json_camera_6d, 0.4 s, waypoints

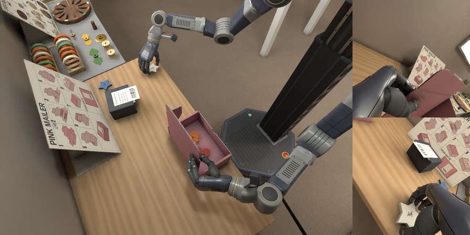R -121 -254 1076, 5 49 87, -60 71 -37, 55, tips 15 11 124, 21 80 125, 4 81 125, -12 75 122, -27 88 109. L 53 129 668, -47 -66 59, 88 -44 20, 3, tips 14 -29 124, 21 -47 125, 4 -47 125, -12 -47 121, -28 -49 109. Base. Camera 832, -5 -48 -87
{"right": {"position": [-0.121, -0.254, 1.076], "rotation": [0.800, 0.505, -0.325, -0.598, 0.713, -0.366], "gripper": 0.055, "thumb": [0.015, 0.011, 0.124], "index": [0.021, 0.080, 0.125], "middle": [0.004, 0.081, 0.125], "ring": [-0.012, 0.075, 0.122], "little": [-0.027, 0.088, 0.109]}, "left": {"position": [0.053, 0.129, 0.668], "rotation": [-0.125, -0.607, -0.785, 0.876, -0.439, 0.200], "gripper": 0.003, "thumb": [0.014, -0.029, 0.124], "index": [0.021, -0.047, 0.125], "middle": [0.004, -0.047, 0.125], "ring": [-0.012, -0.047, 0.121], "little": [-0.028, -0.049, 0.109]}, "base": [0.000, 0.000, 0.000]}

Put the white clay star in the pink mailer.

{"right": {"position": [-0.122, -0.269, 1.049], "rotation": [0.800, 0.505, -0.324, -0.598, 0.713, -0.366], "gripper": 0.040, "thumb": [0.016, 0.031, 0.122], "index": [0.020, 0.067, 0.123], "middle": [0.005, 0.074, 0.124], "ring": [-0.012, 0.074, 0.122], "little": [-0.027, 0.087, 0.109]}, "left": {"position": [0.053, 0.128, 0.669], "rotation": [-0.129, -0.609, -0.783, 0.871, -0.448, 0.204], "gripper": 0.000, "thumb": [0.011, -0.043, 0.120], "index": [0.020, -0.042, 0.123], "middle": [0.005, -0.039, 0.120], "ring": [-0.012, -0.047, 0.120], "little": [-0.028, -0.049, 0.109]}, "base": [0.000, 0.000, 0.000]}
